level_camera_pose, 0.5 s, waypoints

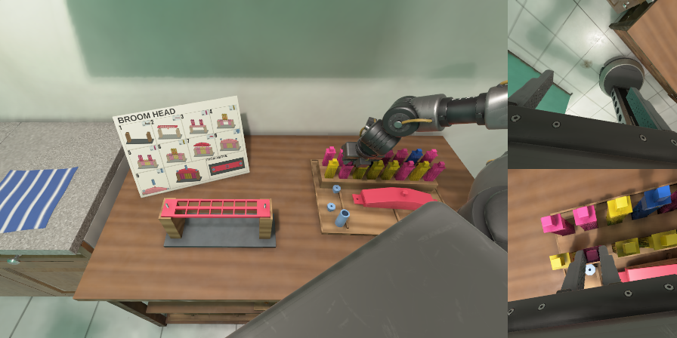R 332 616 554, 2 91 42, 100 0 -4, 21. L -594 330 7, 0 100 0, 87 0 50, 110. Base. Head -30 50. Camera 758, 0 77 64, 100 0 0
R583654388502591542600500496021 L351583252500600500587500550110 B500500500 E500500

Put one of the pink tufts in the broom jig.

R583651389502591542600500496000
